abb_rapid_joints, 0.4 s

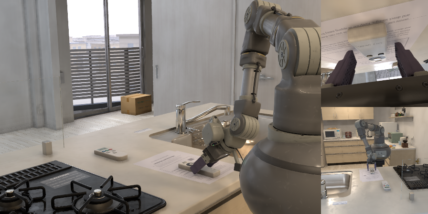R joints 47 70 14 130 -22 -54 -27, 428 -154 24, 70 -1 -71, 2 100 0, 72. Torso joints 278. Camera -293 851 461, 66 -73 -19, -74 -67 -2
MoveAbsJ [47.4,69.8,13.6,129.8,-21.7,-54.4,-27.1], vmax, fine, tool0;
g_MoveTo 72.1;
Set_torso [277.6];

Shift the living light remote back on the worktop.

MoveAbsJ [47.4,70.1,13.5,129.6,-21.7,-54.5,-27.1], vmax, fine, tool0;
g_MoveTo 32.1;
